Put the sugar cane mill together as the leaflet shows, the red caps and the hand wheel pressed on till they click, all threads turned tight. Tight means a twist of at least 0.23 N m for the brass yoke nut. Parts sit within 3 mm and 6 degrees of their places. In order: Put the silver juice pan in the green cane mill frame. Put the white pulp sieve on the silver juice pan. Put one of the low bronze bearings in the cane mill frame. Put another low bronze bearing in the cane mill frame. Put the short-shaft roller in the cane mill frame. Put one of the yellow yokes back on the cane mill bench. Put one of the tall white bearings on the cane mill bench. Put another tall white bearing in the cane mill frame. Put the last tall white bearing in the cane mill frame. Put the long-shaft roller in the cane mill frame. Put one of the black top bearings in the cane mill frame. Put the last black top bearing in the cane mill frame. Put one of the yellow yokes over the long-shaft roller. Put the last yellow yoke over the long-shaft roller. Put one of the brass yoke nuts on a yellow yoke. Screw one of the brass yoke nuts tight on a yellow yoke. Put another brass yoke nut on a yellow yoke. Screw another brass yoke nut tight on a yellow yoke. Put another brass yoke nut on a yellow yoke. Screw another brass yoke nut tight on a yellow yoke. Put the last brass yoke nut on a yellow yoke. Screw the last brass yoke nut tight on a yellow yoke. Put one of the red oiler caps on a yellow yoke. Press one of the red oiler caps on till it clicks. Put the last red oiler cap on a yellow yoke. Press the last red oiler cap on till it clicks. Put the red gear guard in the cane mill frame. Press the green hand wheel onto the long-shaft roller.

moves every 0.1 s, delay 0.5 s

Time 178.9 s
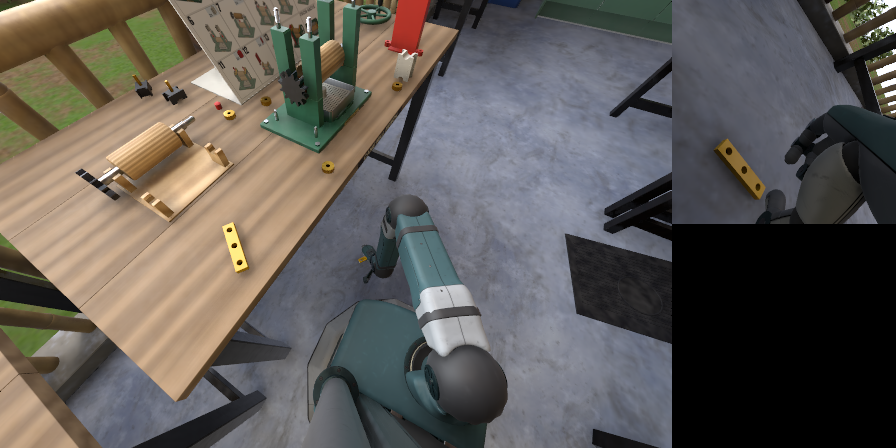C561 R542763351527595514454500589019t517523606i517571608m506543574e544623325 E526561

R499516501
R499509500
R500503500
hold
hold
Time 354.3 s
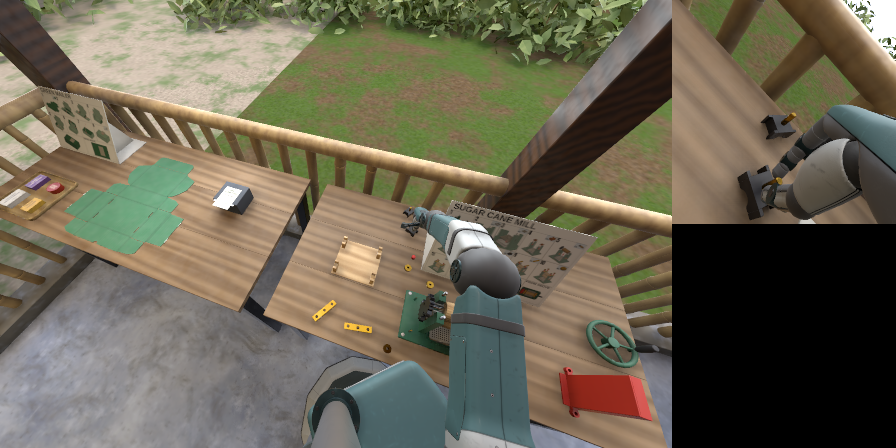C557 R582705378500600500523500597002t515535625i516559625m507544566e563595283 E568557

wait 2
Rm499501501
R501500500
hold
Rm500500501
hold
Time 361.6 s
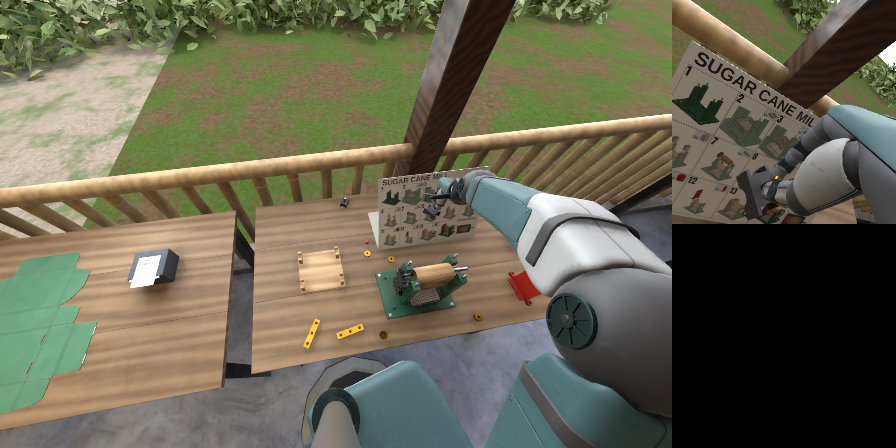C557 R578644358500600500523500597000t516538624i516556626m506545562e556548254 E568557

B436500501
B441500502
B446500502
B452500501
B460500500
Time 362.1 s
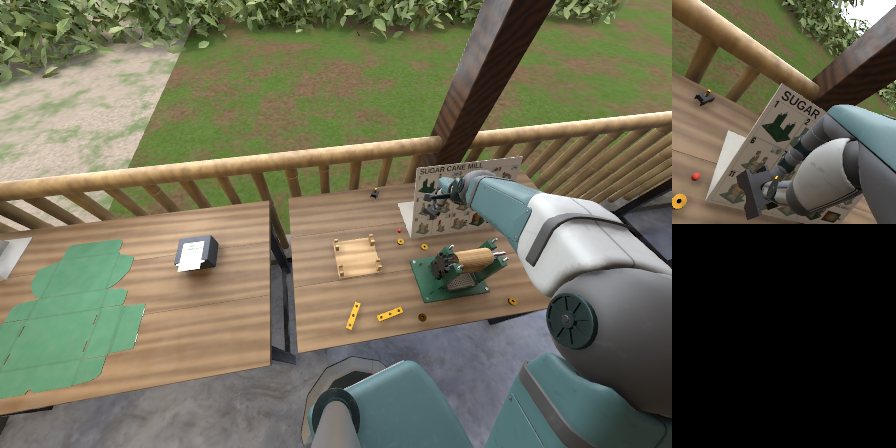C557 R578643358500600500523500597000t516538624i516556626m506545562e557548255 E568557

B468500500
B476500501
B484500501
hold
B499500508
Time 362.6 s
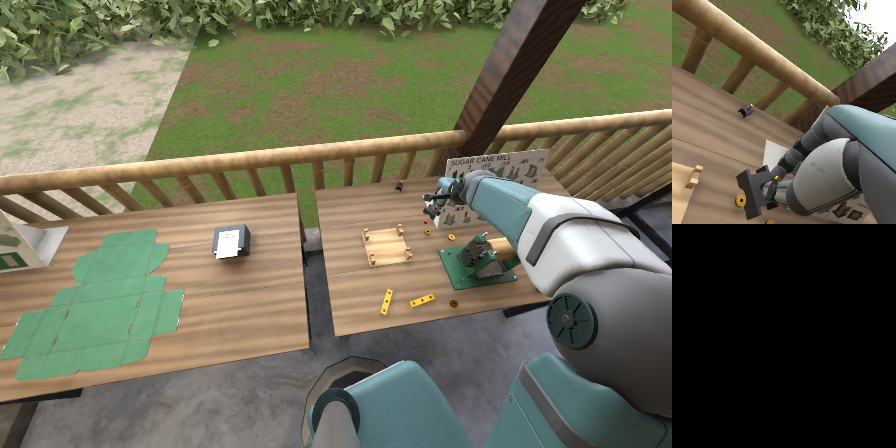C557 R578643358500600500523500597000t516538624i516556626m506545562e557548255 E568557

B501500523
R498499500 B500500540
B500500554
R499499500 B500500564
R500500500 B500500567
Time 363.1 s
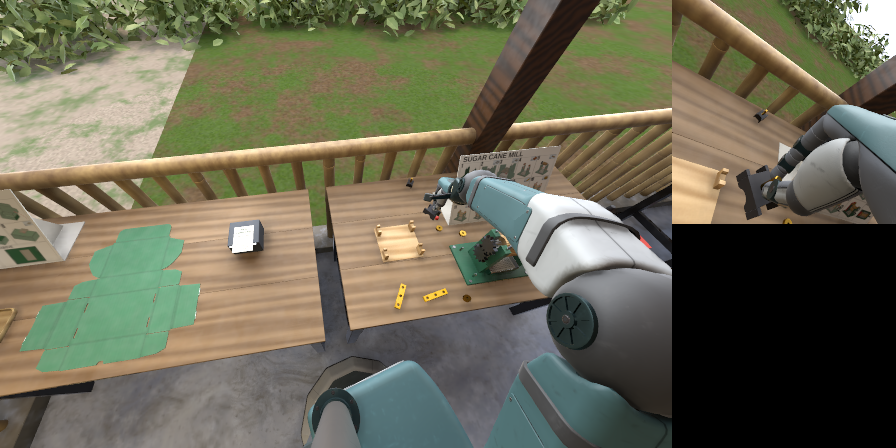C557 R578643358500600500523500597000t516538624i516556626m506545562e557548255 E568557

B500500564
B500500556
B500500544
R501500500 B500500528
R501500500 B500500512
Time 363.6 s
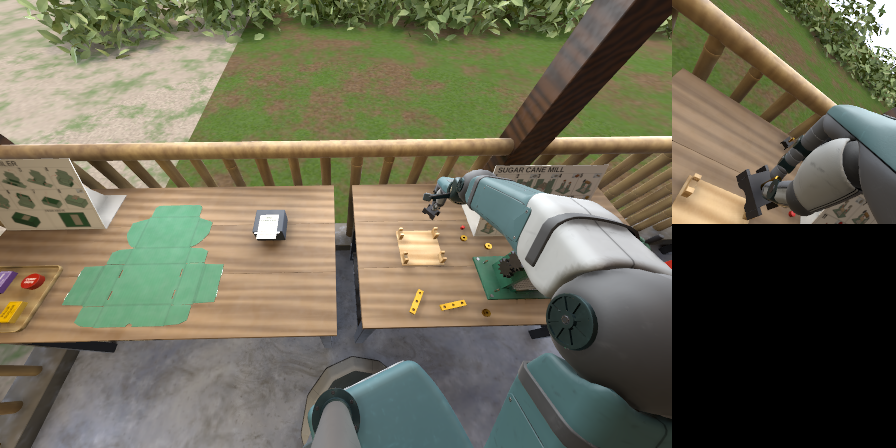C557 R577643358500600500523500597000t516538624i516556626m506545562e556548254 E568557

R502500499
hold
hold
hold
E498500
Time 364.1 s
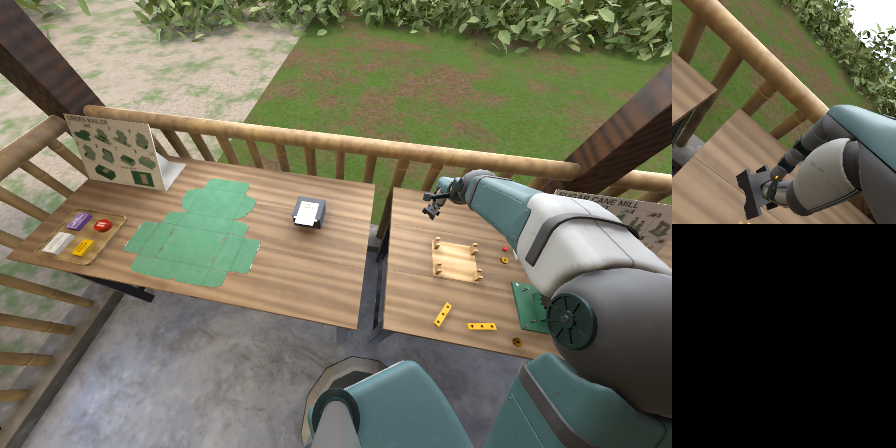C557 R577643358500600500523500597000t516538624i516556626m506545562e557548255 E568557

E481500
E452500
E417500
E387500
E368500
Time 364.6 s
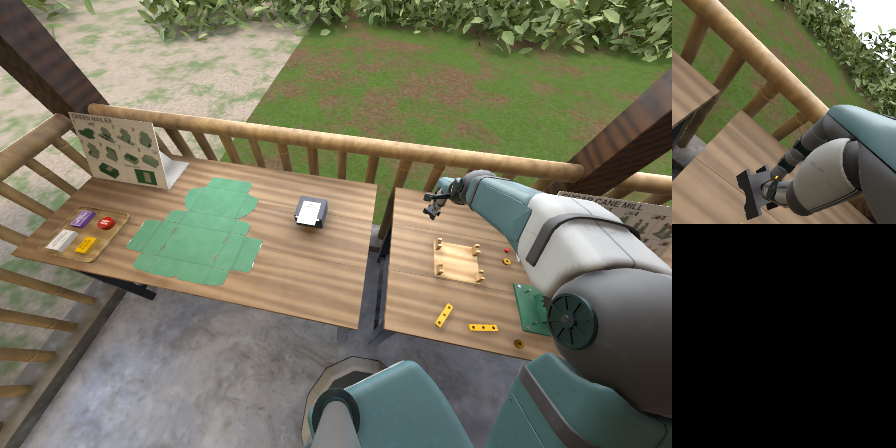C557 R578643358500600500523500597000t516538624i516556626m506545562e557548254 E568557

E363500
E372500
E395500
E429500
hold
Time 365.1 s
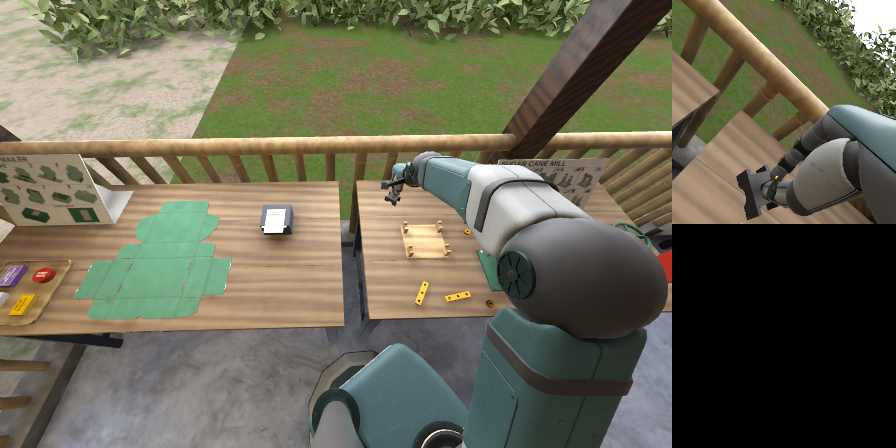C557 R539643375500600500495500600000t516538624i516556626m506545562e548548270 E552557

hold
hold
hold
hold
hold
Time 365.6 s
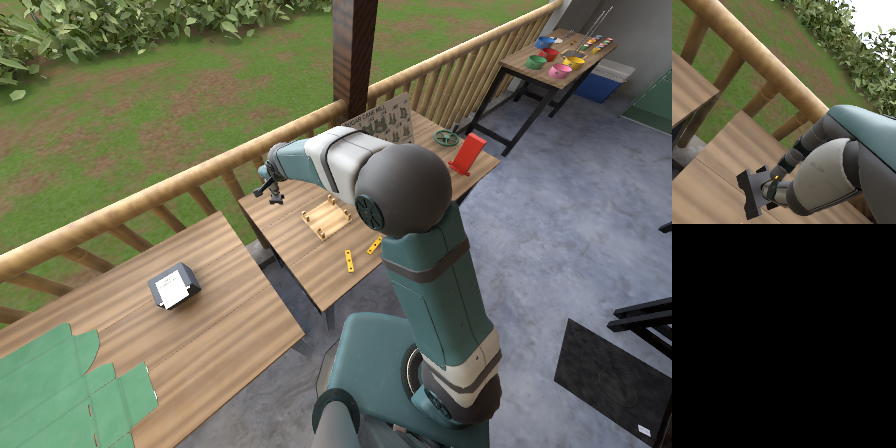C557 R446643370500600500437500577000t516538624i516556626m506545562e516548290 E516557

R502500502
R509499509500502500500
R517499517500504500500
R527498526500507500500
R534498533500508500500
R539497535501509500500
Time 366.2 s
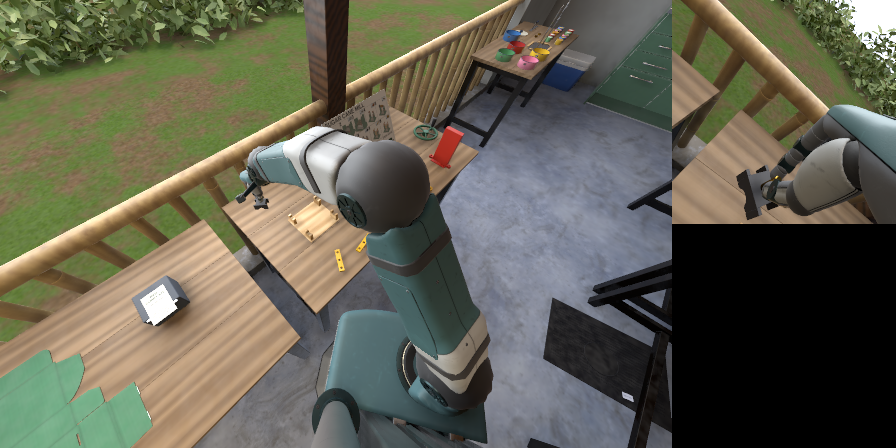C557 R439643367500600500432500574000t516538624i516556626m506545562e513548291 E512557

R542497535501509500500
R543497534501509500500
R545497533501509500500
R546497531501509500500
R547497529501509500500
